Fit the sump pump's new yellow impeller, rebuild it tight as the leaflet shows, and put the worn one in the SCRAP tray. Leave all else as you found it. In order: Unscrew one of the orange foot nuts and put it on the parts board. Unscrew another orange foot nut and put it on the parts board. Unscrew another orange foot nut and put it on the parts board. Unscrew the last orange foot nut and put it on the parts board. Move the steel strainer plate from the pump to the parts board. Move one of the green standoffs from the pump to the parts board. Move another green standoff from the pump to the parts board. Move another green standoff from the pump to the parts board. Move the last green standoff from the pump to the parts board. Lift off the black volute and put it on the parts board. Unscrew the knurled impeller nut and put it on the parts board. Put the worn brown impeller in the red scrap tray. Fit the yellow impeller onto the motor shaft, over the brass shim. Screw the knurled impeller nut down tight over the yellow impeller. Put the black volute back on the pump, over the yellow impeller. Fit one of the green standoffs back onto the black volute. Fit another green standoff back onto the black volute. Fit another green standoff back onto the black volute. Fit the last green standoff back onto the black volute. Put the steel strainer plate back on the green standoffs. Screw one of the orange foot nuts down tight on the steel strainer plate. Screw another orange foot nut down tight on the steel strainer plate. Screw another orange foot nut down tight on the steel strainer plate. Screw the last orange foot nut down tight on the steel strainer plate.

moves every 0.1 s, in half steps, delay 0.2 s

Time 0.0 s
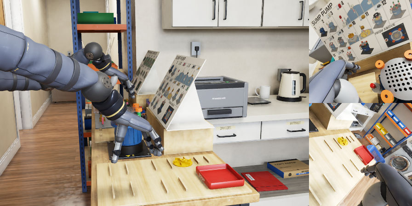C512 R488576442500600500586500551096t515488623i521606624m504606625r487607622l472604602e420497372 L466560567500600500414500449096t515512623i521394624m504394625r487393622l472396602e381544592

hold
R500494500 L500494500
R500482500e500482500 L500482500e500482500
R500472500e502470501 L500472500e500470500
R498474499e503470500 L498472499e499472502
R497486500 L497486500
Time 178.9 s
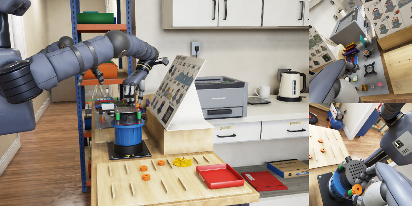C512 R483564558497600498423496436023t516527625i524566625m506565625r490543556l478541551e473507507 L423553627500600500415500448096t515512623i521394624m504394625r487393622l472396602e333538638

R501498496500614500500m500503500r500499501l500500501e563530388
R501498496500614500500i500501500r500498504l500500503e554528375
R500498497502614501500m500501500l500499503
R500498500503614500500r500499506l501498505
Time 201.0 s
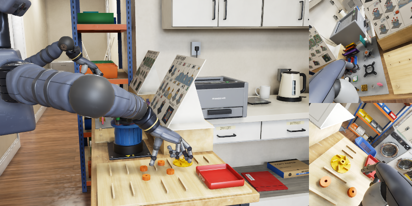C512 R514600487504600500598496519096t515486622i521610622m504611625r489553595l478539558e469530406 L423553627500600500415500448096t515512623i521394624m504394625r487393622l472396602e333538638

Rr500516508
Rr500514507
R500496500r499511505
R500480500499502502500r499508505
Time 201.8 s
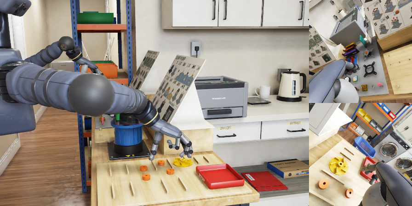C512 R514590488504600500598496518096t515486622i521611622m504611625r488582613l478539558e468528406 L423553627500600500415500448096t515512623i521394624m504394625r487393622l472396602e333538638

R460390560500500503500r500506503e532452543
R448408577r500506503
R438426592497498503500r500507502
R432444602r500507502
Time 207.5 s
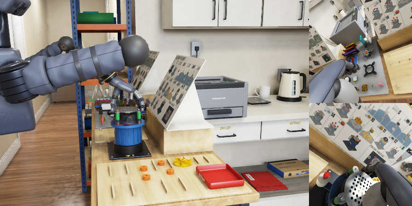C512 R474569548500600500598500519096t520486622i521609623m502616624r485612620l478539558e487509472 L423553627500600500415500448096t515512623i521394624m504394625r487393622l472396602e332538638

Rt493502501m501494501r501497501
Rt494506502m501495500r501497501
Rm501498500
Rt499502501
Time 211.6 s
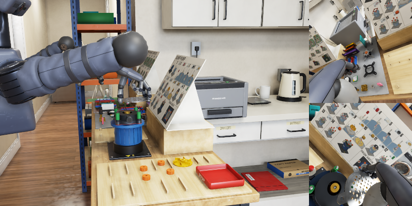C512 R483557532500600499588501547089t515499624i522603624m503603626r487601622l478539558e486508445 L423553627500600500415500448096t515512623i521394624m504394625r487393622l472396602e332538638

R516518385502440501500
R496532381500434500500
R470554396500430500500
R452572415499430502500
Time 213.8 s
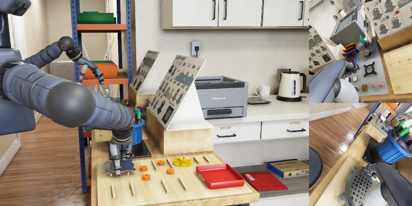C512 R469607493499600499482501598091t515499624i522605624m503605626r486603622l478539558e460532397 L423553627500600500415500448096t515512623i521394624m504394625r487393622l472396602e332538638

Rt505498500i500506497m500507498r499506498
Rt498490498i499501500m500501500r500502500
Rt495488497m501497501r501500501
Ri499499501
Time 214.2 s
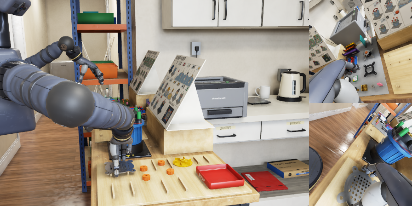C512 R469607493499600499482501598096t521497625i523614621m503616624r486612619l478539558e460532397 L423553627500600500415500448096t515512623i521394624m504394625r487393622l472396602e332538638

hold
Rm500499500
hold
Rt499500500
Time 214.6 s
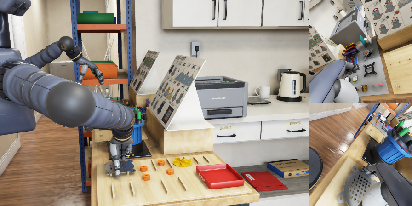C512 R469607493499600499482501598096t515486622i521610622m504612625r487611620l478539558e460532397 L423553627500600500415500448096t515512623i521394624m504394625r487393622l472396602e332538638

hold
R500498500
R500484500
R500470500
R500466500
R500472500
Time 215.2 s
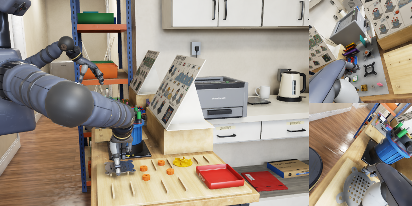C512 R469603493499600499482501598096t515486622i521610622m504612625r487611620l478539558e459532397 L423553627500600500415500448096t515512623i521394624m504394625r487393622l472396602e332538638

R500484500
hold
hold
R500500500
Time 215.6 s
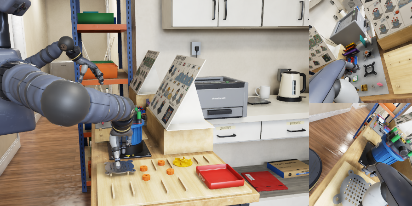C512 R469599493499600499482501598096t515486622i521610622m504612625r487611620l478539558e458531396 L423553627500600500415500448096t515512623i521394624m504394625r487393622l472396602e332538638

Rt500501501i502496502m502495501r500475502l501500501
Rm502495501r502437481
Rm502496500r503436447
Rr503463447
hold
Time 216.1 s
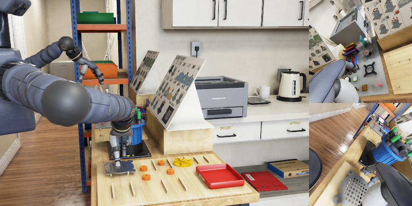C512 R469599493499600499482501598096t515488623i523605625m506607626r489541583l479539559e458531396 L423553627500600500415500448096t515512623i521394624m504394625r487393622l472396602e332538638

hold
hold
Rr500501499
hold
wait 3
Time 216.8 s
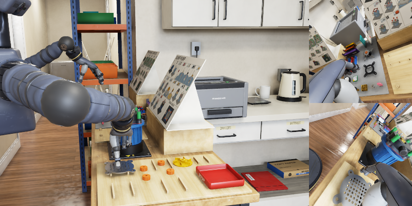C512 R469599493499600499482501598096t515488623i523605625m506606625r490540566l479539559e458531396 L423553627500600500415500448096t515512623i521394624m504394625r487393622l472396602e332538638

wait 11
R500496500500498500500t500502501i500498501m500499500
R499482502500490500500t500515502i500490501m500491500
R499464504500480500500t500517502i500488501m500488500
R501430508500466500500t500513500i500489500m500488500
R500398516500452500500t500509499i501490499m500488500
R497382531500442500500t500511500i500490500m500488500
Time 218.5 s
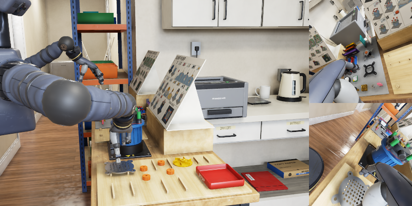C512 R469593493499600499471501596077t515503625i523593626m506596625r490540566l479539559e460530397 L423553627500600500415500448096t515512623i521394624m504394625r487393622l472396602e332538638

R496380549500436500500t500514500i500489500m500488500
R495392574500434500500t500512500i500488500m500488500e587462611
R492410596500434500500t500510500i500488500m500488500
R490440604499442502500t500501500i500496500m500495500
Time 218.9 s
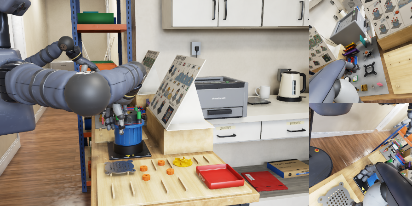C512 R469568502500600499433501574049t515517625i523580626m506581625r490540566l479539559e475525413 L423553627500600500415500448096t515512623i521394624m504394625r487393622l472396602e333538638

R490468599499452502500t501506499i500496499m500497499r500500499l500500499
R492486572502468501500t500501500i500496500m500496500l500500501
R497496544502482501500t500503500m500495500l500500501e513488558
R497504537501484498500t500506499i500497499m500497499l500500499e510494550
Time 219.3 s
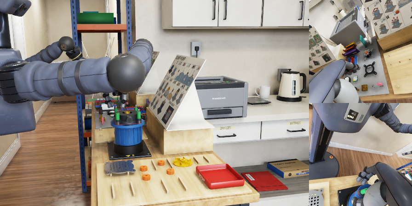C512 R467557523500600499409500541033t515524624i524571625m506572625r490540566l479539559e487520441 L423553627500600500415500448096t515512623i521394624m504394625r487393622l472396602e333538638

R495512543501484498500t501519495i499491498m500492497r500500497l500500497e509500557
R496520536500486500500t500503500i500498500m500498500r499500500l500499500
R500526521500490500500t501508498i500495499m500495499r500500499l500500499
R500534506t499490503i501505501m500504502r500500502l500500502
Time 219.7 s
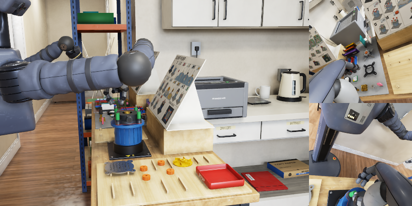C512 R467558532500600500404500530013t516536622i523563624m506565623r490540564l479539558e489520452 L423553627500600500415500448096t515512623i521394624m504394625r487393622l472396602e333538638

R498542499
R500540497
R500532500t500497500m500501500
R500518500
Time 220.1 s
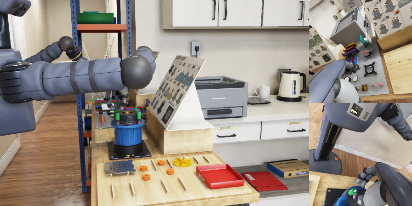C512 R466566534500600500404500526025t515528624i524567625m506568625r490540566l478539560e490524453 L423553627500600500415500448096t515512623i521394624m504394625r487393622l472396602e333538638

R500506500
hold
hold
Rt500504500i500496500m500496500
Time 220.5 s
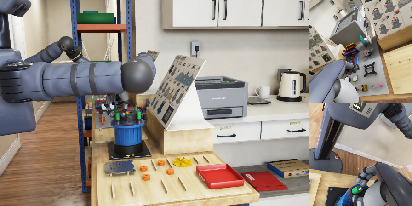C512 R467570534500600500404500527027t515526624i524568625m506568625r490540566l478539560e490525453 L423553627500600500415500448096t515512623i521394624m504394625r487393622l472396602e333538638

R500498500500498500500t500505500i500495500m500495500
Rt500505500i500495500m500495500
Rt500504500i500495500m500495500
Rt500504500i500495500m500495500
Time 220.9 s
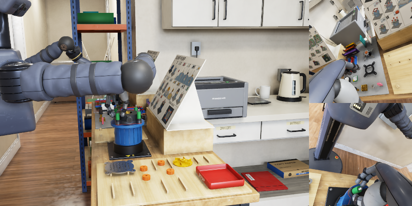C512 R467570534500600500403500526019t515530624i524564625m506564625r490540566l478539560e490525453 L423553627500600500415500448096t515512623i521394624m504394625r487393622l472396602e333538638

Rt500504500i500495500m500495500
Rt500504500i500495500m500495500
Rt500499500i500495500m500495500
Rt500502500i499499500m500499500
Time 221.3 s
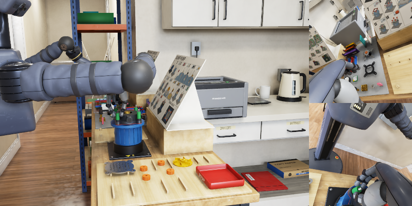C512 R467569534500600500403500526009t515534624i524558626m506558625r490540566l478539560e490525453 L423553627500600500415500448096t515512623i521394624m504394625r487393622l472396602e333538638

Rt501507498i499498499m500499499r500500499l500500499
Rt501513496i499497498m500498498r500500497l501500497
Ri499496498m499496497
Ri499494498m499495498r500500497l501501497
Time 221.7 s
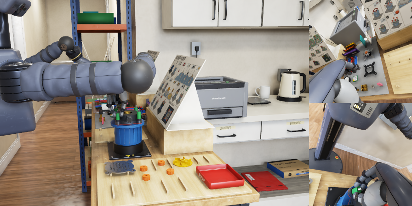C512 R467569534500600500403500526007t515535624i524557626m507557626r490540565l478539559e490525453 L423553627500600500415500448096t515512623i521394624m504394625r487393622l472396602e333538638

Rt501510497r500500497l501501497
Rr500500497
Rr500500497l500500498
hold
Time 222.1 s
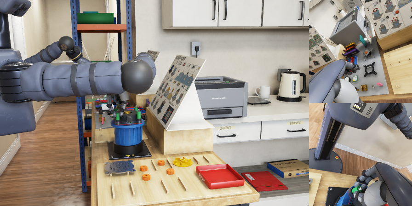C512 R467570534500600500403500526006t515536624i524556625m506556625r490540561l479540555e490525453 L423553627500600500415500448096t515512623i521394624m504394625r487393622l472396602e333538638

R498496499r500501497l500500498
R498474499
R500452500e499474502
R499446502r499501499l500501499e497468503
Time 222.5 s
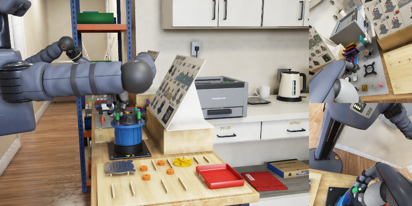C512 R467567533500600500403500526006t515536624i524556625m506556625r490541558l479540553e490524453 L423553627500600500415500448096t515512623i521394624m504394625r487393622l472396602e333538638

R498452499
R501462493500504500500
R506470481500510500500r500501499l500501499
R510480445500518500500
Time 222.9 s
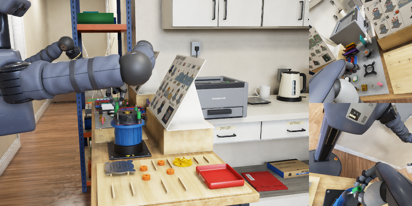C512 R467557533500600500404500527005t515536624i524556625m506556625r490542557l478541552e489519453 L423553627500600500415500448096t515512623i521394624m504394625r487393622l472396602e333538638

R515490411500528500500
R520500386502538501500e462510363
R521510376502542501500e442516349
R519524375500546500500e424526352
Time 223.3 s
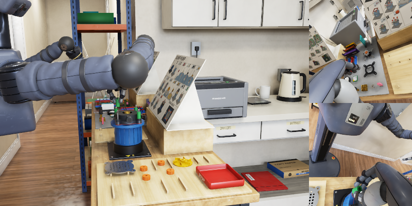C512 R470554516500600500411500546005t515536624i524556625m506556625r490542556l478542551e484520431 L423553627500600500415500448096t515512623i521394624m504394625r487393622l472396602e333538638

R520538381499550502500e409534363
R519552388499550502500e396532378
R518568395500550500500
R515586411500548500500
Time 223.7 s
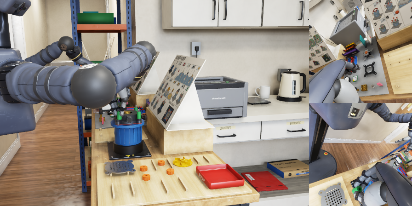C512 R474564486500600501438499578005t515536624i524556625m506556625r490542556l478542551e464526401 L423553627500600500415500448096t515512623i521394624m504394625r487393622l472396602e332538638

R513602429500548500500
R510610451500544500500
R506608468500538500500
R503588481500528500500
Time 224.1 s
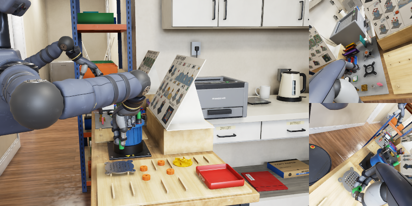C512 R476584473500600502465498594005t515536624i524556625m506556625r490542556l478542551e443530387 L423553627500600500415500448096t515512623i521394624m504394625r487393622l472396602e333538638

R501562493501520498500
R501542498500512497500t500510497r500501500
R500530500
R500528500500502500500
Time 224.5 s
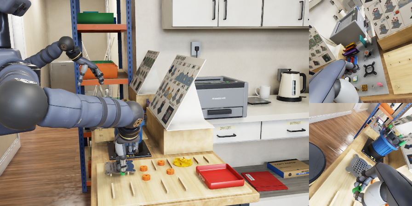C512 R477599471500600502481498598005t515536624i524556625m506556625r490543556l478542551e440529386 L423553627500600500415500448096t515512623i521394624m504394625r487393622l472396602e333538638

R500526500
R500516500
hold
hold
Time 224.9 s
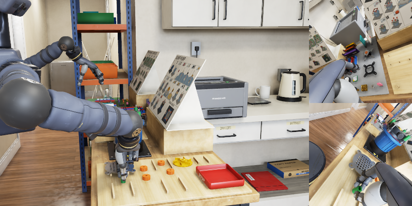C512 R477605471500600502482498598005t514536624i524556625m506556625r490543556l478542551e442529386 L423553627500600500415500448096t515512623i521394624m504394625r487393622l472396602e333538638

Rt501500500i500502500m500502500l501500500
Rt501500500m501502500
Rt500501500i499502500m501502500
Ri499502500m501502500
Ri500502500m500502500
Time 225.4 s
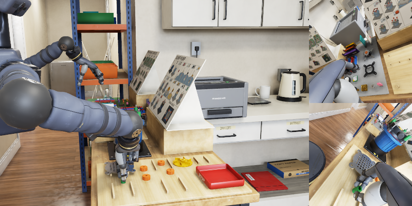C512 R477605471500600502482498598008t515535624i524558625m506558625r490543556l479542551e442529386 L423553627500600500415500448096t515512623i521394624m504394625r487393622l472396602e333538638

Rt500501500i500502500m500502500
Ri501502500m499502500
Ri501502500m499502500
Ri501502500m500502500
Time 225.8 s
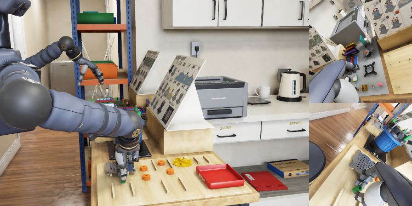C512 R477605471500600502482498598010t515536624i524561626m507561625r490543556l479542551e442529386 L423553627500600500415500448096t515512623i521394624m504394625r487393622l472396602e333538638

Ri499502500m500502500
Ri499502500m499502500
Ri499502500m499502500
Ri499502500m499502500
R500498500t500493500i500501500m501501500r500498507l500498506
R500482500t500490500i500503500m501503500
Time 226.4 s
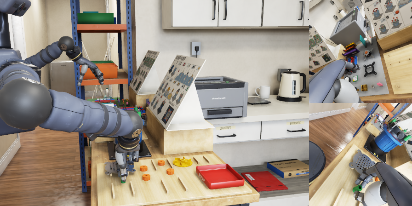C512 R477605471500600502482498598014t515536624i523565626m505565625r490543556l479542551e442529386 L423553627500600500415500448096t515512623i521394624m504394625r487393622l472396602e333538638

R500464500
R499462502r500500502
R499462502500502500500r500500502l500500502
R498440506500506500500r500500502
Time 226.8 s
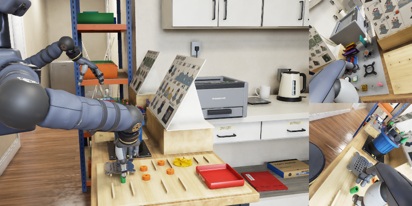C512 R477599471500600502482498598026t515527624i523568626m506568625r490541563l478540557e440529385 L423553627500600500415500448096t515512623i521394624m504394625r487393622l472396602e333538638

R497414516500510500500e487506494
R494396532500512500500r500499501l501500501e503508503
R491392550499512502500r500499501e529504512
R488402573499514502500e560498528
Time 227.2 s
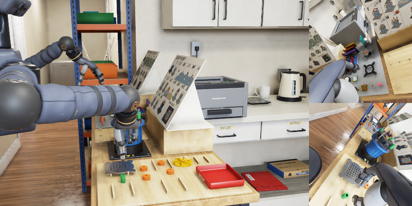C512 R476581475501600502489498599027t515526624i523568626m506568625r490541565l478540559e438530385 L423553627500600500415500448096t515512623i521394624m504394625r487393622l472396602e333538638

R483416591499516502500l500499501
R482434605499518502500
R480450614500518500500
R477466620500516500500
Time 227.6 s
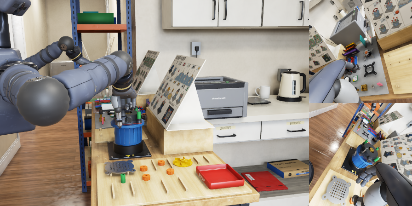C512 R473562493500600500500500600027t515526624i523568626m506568625r490540566l479539560e455528394 L423553627500600500415500448096t515512623i521394624m504394625r487393622l472396602e332538638

R477478622502516501500
R478488625502518501500e588470622
R478494625500518500500e575464631
R476500624500516500500
